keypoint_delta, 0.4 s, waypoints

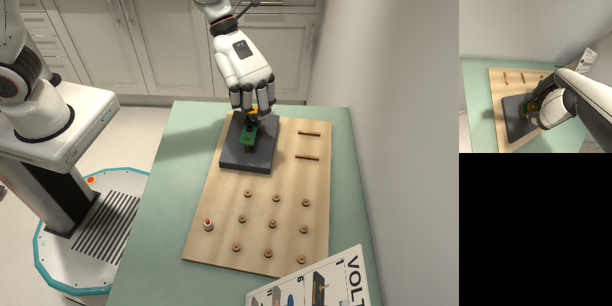R 29 558 614, -1 100 -1, 55 0 -84, 25, tips 21 43 177, 34 90 178, 9 89 179, -14 57 94, -31 55 85. Camera 670, -4 77 64, 100 5 0

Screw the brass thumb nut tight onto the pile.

R500500500525500491483500510t501509497i499497499m500496497r500500496l502501496
